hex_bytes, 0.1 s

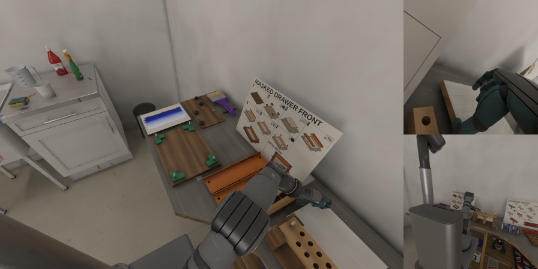R 366 661 280, 35 93 -15, 85 -38 -36, 38, tips 13 4 100, 13 73 96, 6 36 62. Base. Camera 703, -4 71 71, 100 5 0

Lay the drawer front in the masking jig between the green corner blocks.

7FF7ED83980080080096980A8478108087B47FC8008017F3800800800
